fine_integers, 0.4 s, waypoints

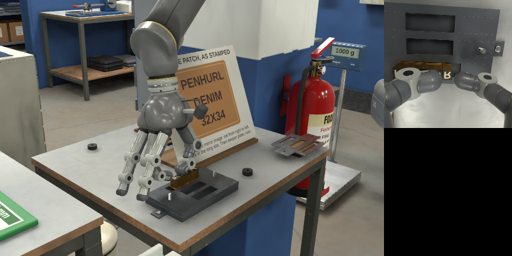R 546 -9 45, -14 15 -98, 58 81 4, 14, tips 0 -19 158, 30 112 167, 0 18 161, -30 112 167. Base. Camera 418 760 446, 11 -93 -35, -99 -12 1
54582,-948,4547,-8963,-28150,-1522,1358,0,-1926,15811,3034,11162,16662,0,1762,16132,-3034,11203,16685,0,0,0

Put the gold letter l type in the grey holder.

54941,-964,5900,-8978,-28160,-1495,1366,0,-1993,15809,3034,11836,16157,0,1779,16034,-3034,11876,16180,22,1,-1
